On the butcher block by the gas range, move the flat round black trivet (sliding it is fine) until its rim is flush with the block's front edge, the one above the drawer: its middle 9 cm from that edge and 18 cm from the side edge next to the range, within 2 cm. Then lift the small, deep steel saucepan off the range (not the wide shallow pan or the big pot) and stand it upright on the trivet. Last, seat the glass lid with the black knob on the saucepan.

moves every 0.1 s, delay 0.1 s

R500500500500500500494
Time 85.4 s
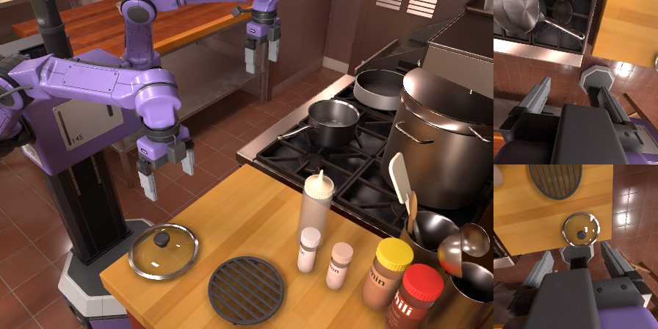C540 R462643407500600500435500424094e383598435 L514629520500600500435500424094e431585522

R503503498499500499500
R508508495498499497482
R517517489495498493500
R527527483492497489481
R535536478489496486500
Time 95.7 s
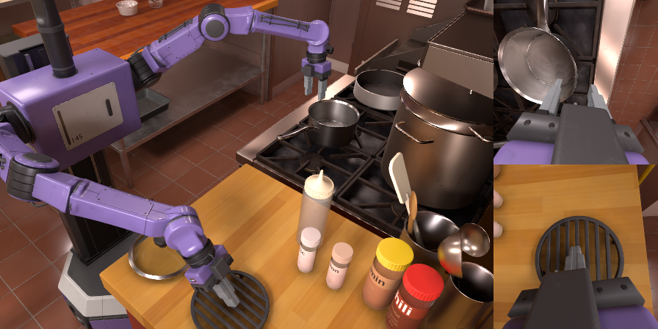C540 R497701373549581469447500415000e390640409 L564677558507599492436511576051e478610554

R515508560
R513508561e513492518
R510508562
R508508561
R505508561
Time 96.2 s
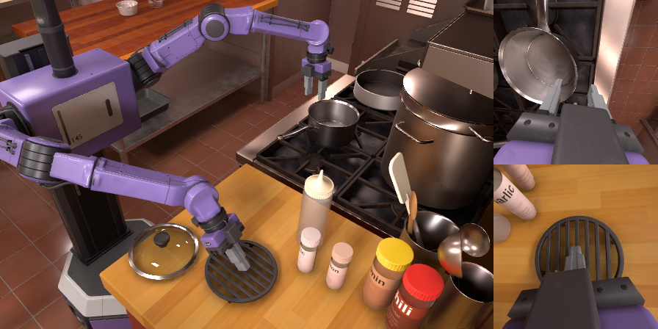C540 R503701397549581468446499416000e395634416 L564676558507599492436511576051e478610554

R502508561
R498508562e508489520
R495508562e507489520
R492508562e505488520
R489508561e506487522
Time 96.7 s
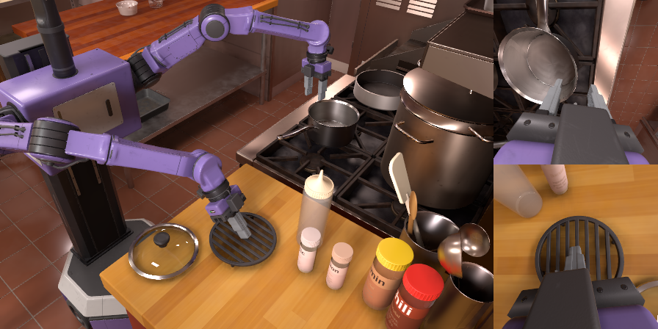C540 R503701422549581468446499416000e398627425 L564677558507599492436511576051e478610554

R486508560 L501501500
R484508558
R483508552
R484508544e502491517
R487508533e502497509
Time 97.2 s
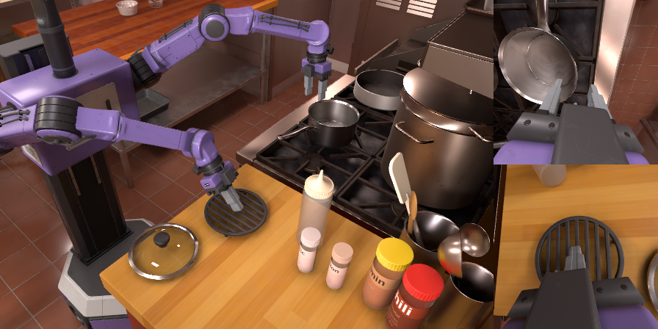C540 R497701445550581468447499416000e400620435 L565677558507599492436511576051e478610554

R490508523e502502502
R494508513
hold
hold
hold
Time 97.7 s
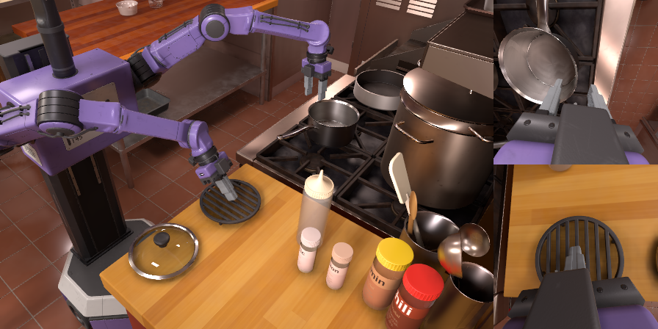C540 R494701454550581468446499416000e400618438 L565677558507599492436511576051e478610554

R499500504
R498491503 L501502500
R495476498 L501507499
R490460489501500501510e482479485 L501514499e503505495
R480455480502500502508e474474476 L501525498
R471460470502500503521e468475468 L502535497
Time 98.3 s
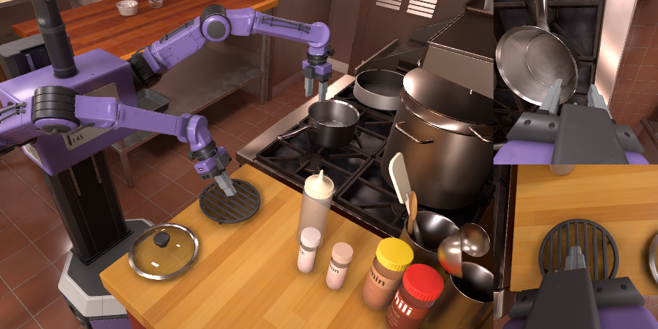C540 R492695454549582469447500415000e397614436 L565679558507599492436511576051e478611554

R463475461504500505500e463480461 L503538497
R457490456504499508515e461488457 L504534497
R454499453505499509500e460495456 L503526498
R452502452505499509513e459499458 L501519498
R452503452506499509500e457502460 L500511499
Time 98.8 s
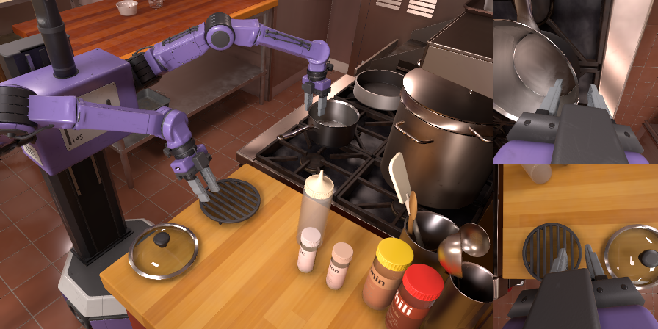C540 R477684438542587474448500415035e382607420 L566693557507599492436511576051e482617552

R451504452506499510513e457506463 L500504500500500500460
R453503453505499510500e457508467 L500500500500500500460
R455503456505499509505e459509471 L500500500500500500464
R464502465504499507500e467508479
R474502475503500505500e477506486
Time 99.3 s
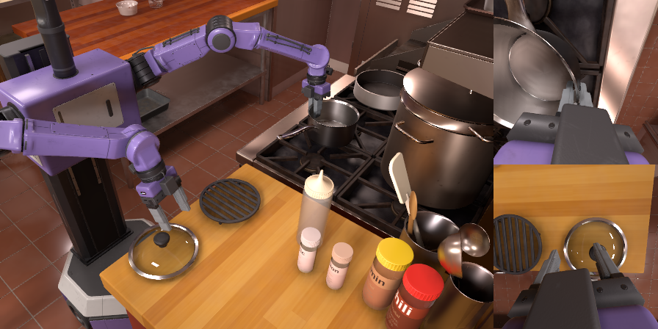C540 R457685418531593482449500414066e363609404 L567696557507599492436511576011e483618552

R486501487
R494501494500500502500
hold
hold
hold
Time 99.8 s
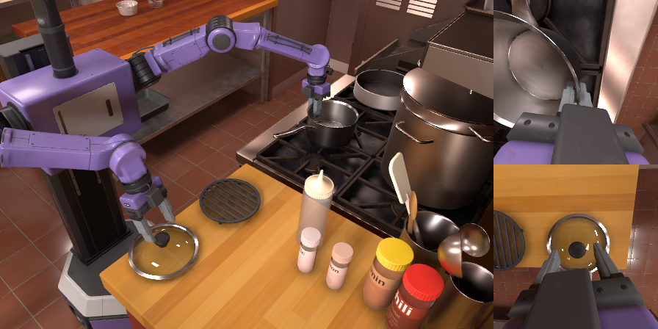C540 R450686411527595485450500413066e357610400 L566696557506599492436510576011e483618552

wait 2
L499494498
L497486496
L492472491
L485461483
L473460472498495499500
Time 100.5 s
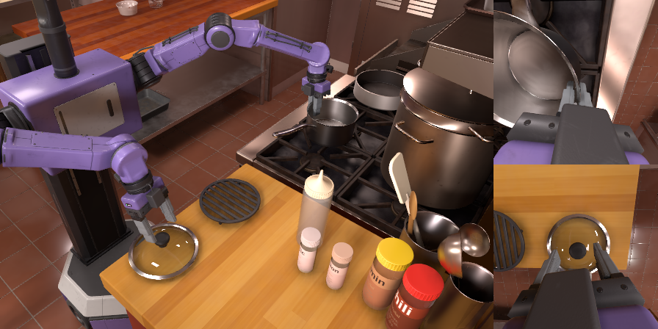C540 R451686411527595484450500413066e357610400 L565691555506600493436509577011e481615551

L463469461498490499500
L456482453498486499500e462459468
L453492450498485500500e461466464
L452497450498485500500
L451497450498486500500
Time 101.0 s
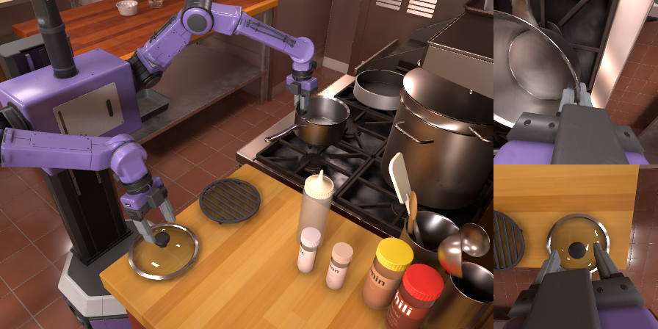C540 R451686411527595484450500413066e357610400 L549682538508599494425510565011e467599540

L451497449498486500500
L450497449499486500500e457485467
L451498449499486500500e456489467
L451498449499486499500e455492468
L452497448498486499500
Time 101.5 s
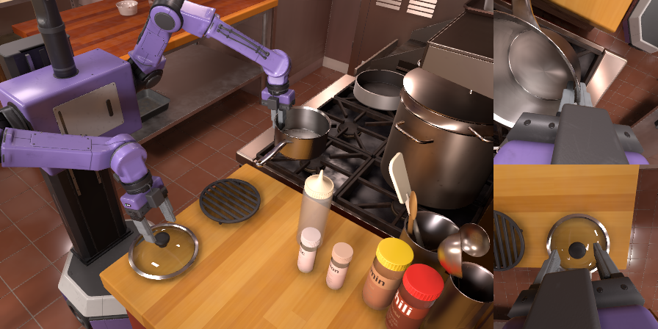C540 R451686411527595484450500413066e357610400 L528682516509600497412509547011e450591524

L452497449498485499500e458493484
L452497449498486499500e464492495
L451498449498486499500e469491502
L451498448498486499500e473491505
L451497449498486499500e477492505
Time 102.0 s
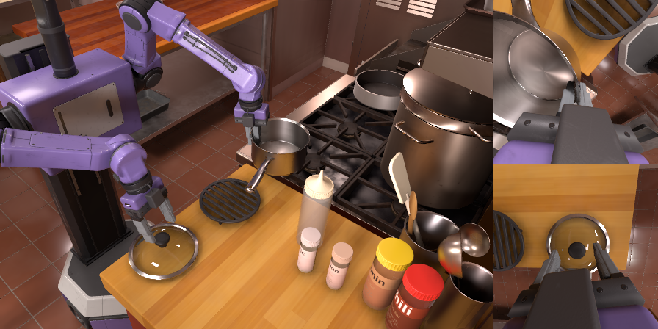C540 R451686411527595484450500413066e357610400 L507682494510599499404510526011e432588516

L452497448498486499500e481494505
L452498448498487499500e485496504
L452500448498488499500e490498502
L452503449498491499500e495500500
L455506452498494499500e502501498
